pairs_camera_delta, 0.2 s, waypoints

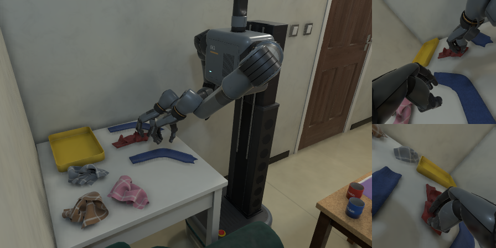R -205 51 1357, -13 90 42, -97 -4 -22, 12, tips 17 33 123, 25 61 125, 6 61 125, -14 61 121. L -87 64 1145, -2 90 44, 98 11 -19, 28, tips 17 -24 123, 26 -69 125, 6 -69 125, -15 -70 121. Base. Camera 1477, 0 -89 -46

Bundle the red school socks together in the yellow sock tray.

R: position x=+0 y=+2 z=+1 grip=+1 thumb thumb_x=+0 thumb_y=+0 thumb_z=+0 index index_x=+0 index_y=+0 index_z=+0 middle middle_x=+0 middle_y=+0 middle_z=+0 ring ring_x=+0 ring_y=+0 ring_z=+0 | L: position x=+0 y=+0 z=+0 grip=+1 thumb thumb_x=+0 thumb_y=+0 thumb_z=+0 index index_x=+0 index_y=+0 index_z=+0 middle middle_x=+0 middle_y=+0 middle_z=+0 ring ring_x=+0 ring_y=+0 ring_z=+0 | base forward=+0 left=+0 turn_left=+0.0
